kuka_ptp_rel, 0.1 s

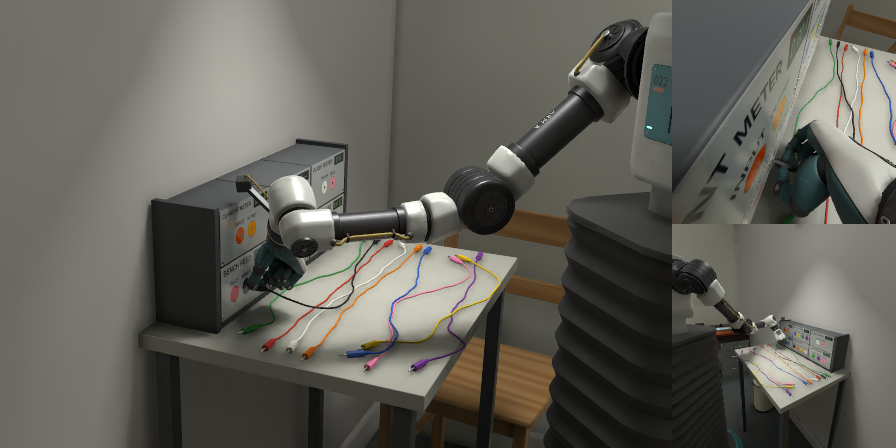R joints 41 5 48 -28 -87 142, 587 -390 45, 49 -11 -86, -64 -71 -28, 1, tips 17 35 107, 18 57 109, 6 45 62, -11 43 56, -22 42 50. Torso joints 439. Base. Camera 923 994 621, -32 -90 -30, -95 33 2

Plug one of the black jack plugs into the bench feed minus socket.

PTP_REL {A1 -1.51, A2 -0.41, A3 2.44, A4 -0.25, A5 -0.98, A6 -0.12}
GRIP(6.7)
SET_thumb({thumb_x 0.0, thumb_y -1.6, thumb_z 0.6})
SET_index({index_x -0.5, index_y 1.1, index_z 0.1})
